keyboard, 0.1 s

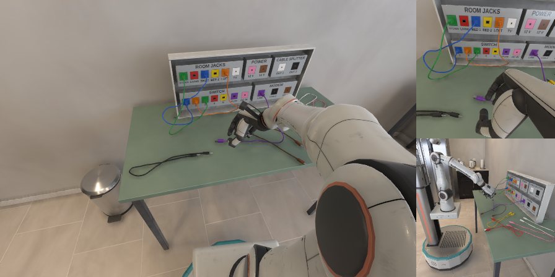R 88 514 524, -50 86 -5, 8 10 99, 12, tips 24 42 155, 25 91 157, 9 61 105, -14 57 94, -30 55 84. Base. Camera 583, 0 70 72, 100 0 0

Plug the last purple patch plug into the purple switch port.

> f3 w9 i2 q1 x1
